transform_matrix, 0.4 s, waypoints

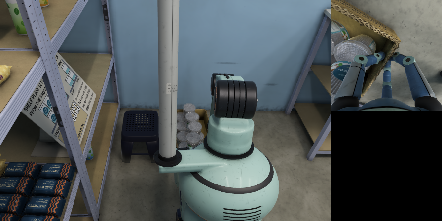R 395 -101 94, 1 0 -100, -100 4 -1, 1, tips 0 -12 145, 6 4 145, -5 4 146. Base. Camera -649 274 1393, 74 -7 -66, -8 -100 2
matrix: -0.040 -0.999 0.006 0.395 -0.999 0.040 -0.002 -0.101 0.001 -0.006 -1.000 0.094; gripper: 0.001; thumb: 0.000 -0.012 0.145; index: 0.006 0.004 0.145; middle: -0.005 0.004 0.146
base: 0.000 0.000 0.000

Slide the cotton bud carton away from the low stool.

matrix: -0.043 -0.999 0.006 0.395 -0.999 0.043 -0.002 -0.102 0.001 -0.006 -1.000 0.096; gripper: 0.020; thumb: 0.000 0.009 0.132; index: -0.019 -0.011 0.125; middle: 0.020 -0.012 0.124
base: 0.005 -0.044 -0.002
